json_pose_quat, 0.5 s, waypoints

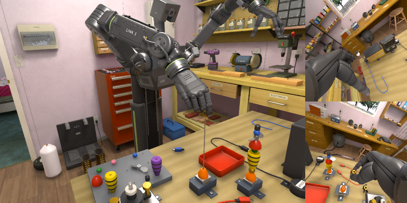R 604 -375 242, 16 31 -94, 89 -46 0, 4, tips 13 27 104, 13 50 105, 6 38 52, -8 35 47, -18 35 43. L 553 133 426, 0 0 -100, -100 0 0, 81, tips 13 10 103, 18 -89 104, 3 -90 105, -11 -90 102, -24 -88 86. Base. Camera 852 -763 419, -72 62 -31, 66 75 -5
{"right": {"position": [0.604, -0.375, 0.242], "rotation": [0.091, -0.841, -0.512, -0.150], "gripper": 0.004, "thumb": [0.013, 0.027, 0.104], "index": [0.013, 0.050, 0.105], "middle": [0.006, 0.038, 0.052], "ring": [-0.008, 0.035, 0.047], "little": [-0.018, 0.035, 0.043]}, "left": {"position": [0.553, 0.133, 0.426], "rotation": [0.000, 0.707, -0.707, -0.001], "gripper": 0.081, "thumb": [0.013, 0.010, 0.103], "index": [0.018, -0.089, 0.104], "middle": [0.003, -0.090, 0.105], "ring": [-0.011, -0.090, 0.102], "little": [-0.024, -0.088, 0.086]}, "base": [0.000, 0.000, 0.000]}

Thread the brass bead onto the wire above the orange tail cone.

{"right": {"position": [0.604, -0.376, 0.160], "gripper": 0.000, "thumb": [0.014, 0.039, 0.100], "index": [0.015, 0.040, 0.101], "ring": [-0.008, 0.035, 0.048]}}
